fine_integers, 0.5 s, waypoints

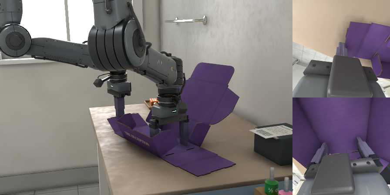R 327 -128 815, 0 -1 -100, 98 -17 0, 93. L 378 186 846, 4 2 -100, -17 -99 -3, 0. Base. Camera -390 -854 1182, 64 74 -21, 75 -66 -3
32672,-12818,81471,24015,20167,-119,9314,37793,18592,84557,-31033,2623,-541,0,0,0,0

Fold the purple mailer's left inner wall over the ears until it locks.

32648,-12692,80171,24073,20216,-42,9400,37403,16155,87169,-31158,2694,-578,28,2,-3,-1
